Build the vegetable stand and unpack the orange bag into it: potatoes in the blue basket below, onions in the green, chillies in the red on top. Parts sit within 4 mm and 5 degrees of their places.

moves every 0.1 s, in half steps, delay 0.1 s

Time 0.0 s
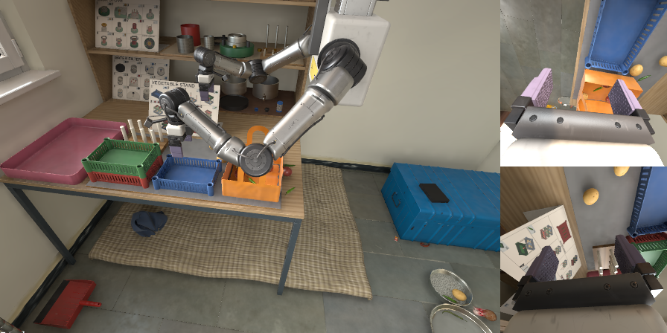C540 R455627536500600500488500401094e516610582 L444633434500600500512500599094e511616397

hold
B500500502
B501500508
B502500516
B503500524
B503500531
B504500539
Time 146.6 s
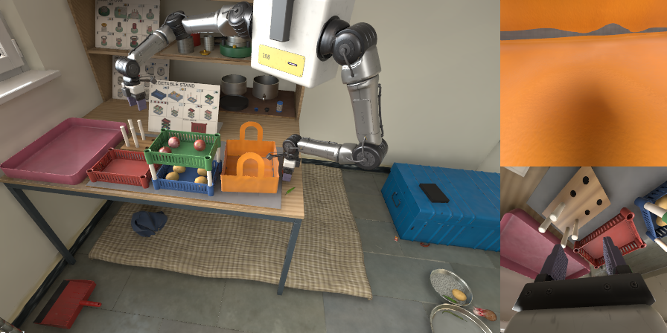C540 R373637522500600500580500440060e420559581 L556701478500600500525500597076e616628429

L499500502500500500463
hold
L500500500
hold
hold
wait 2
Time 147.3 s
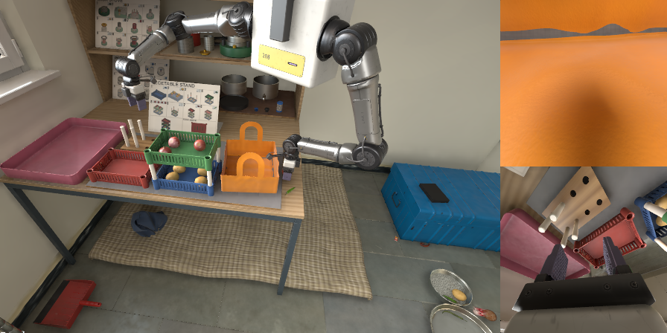C540 R373637522500600500580500440060e420560581 L556701478500600500525500597051e616628429

hold
hold
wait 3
L500476500
L500450500
L496422498500502500500
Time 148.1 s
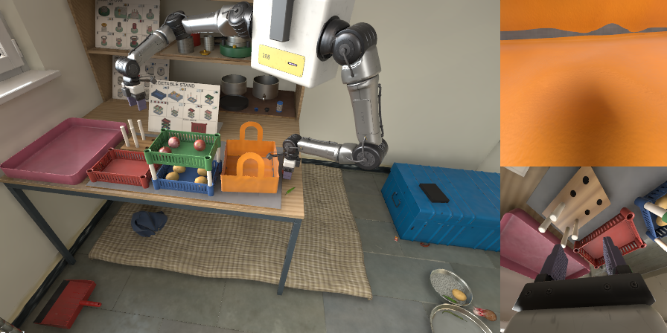C540 R373637522500600500580500440060e420559582 L556697478500600500525500597049e617628429

L490406493500508500500
L473398487500518500500e481500475
L455402482500528500500
L433414477500538500500
L417428478500544500500
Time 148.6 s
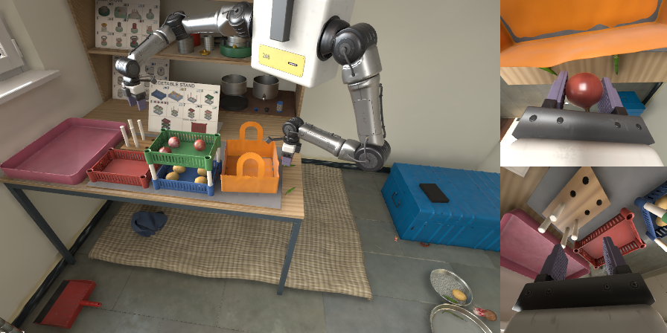C540 R373637522500600500580500440060e420559581 L549673475500600500539500592049e611629423

L404440476498548499500
L401446475498550499500
L401452475500550500500
L400456476500548500500
L397458477500548500500
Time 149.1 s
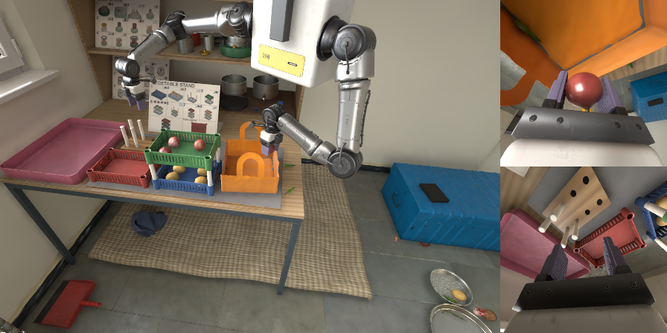C540 R373637522500600500580500440060e420559581 L525658469500600500575500566049e582631416

L395458476500548500500e372470456
L395458474502548501500e362444433
L395460472500550500500e358420422
L395464474500550500500e362402426
L395468474502548501500e382402445
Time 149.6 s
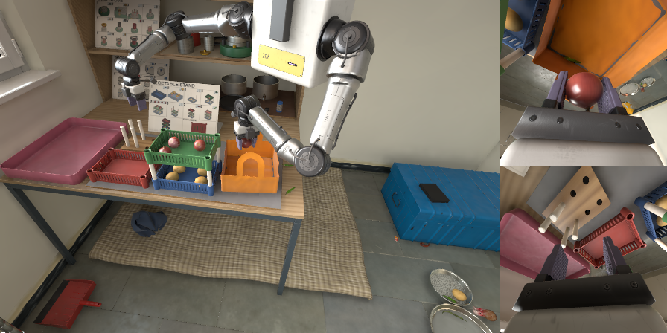C540 R373637522500600500580500440060e420560581 L498648462500600499596500527049e546615401

L395472474502548501500e407420471
L395476474502548501500
L392488475500548500500
L391500472500548500500
L396524475499546502500
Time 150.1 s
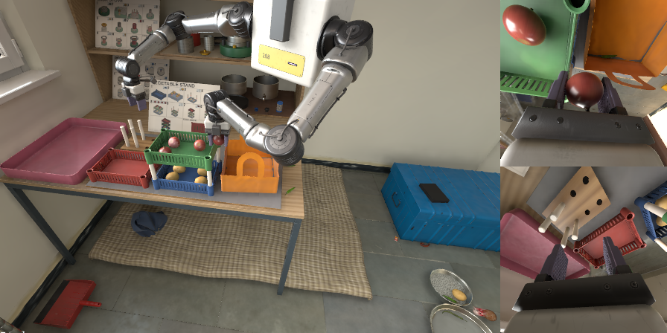C540 R373637522500600500580500440060e420559581 L467643455501600500598499479049e525598398

L408544478501540503500e460490536
L442562486499526502500e481512538
L474570494499512502500
L493562496499504502500
L500546500
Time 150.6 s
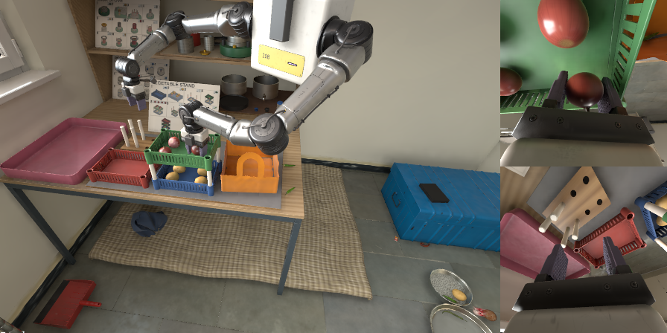C540 R373637522500600500580500440060e420559581 L453656451500600500591500459049e520599406

L502524501
hold
hold
L501500498
hold
hold
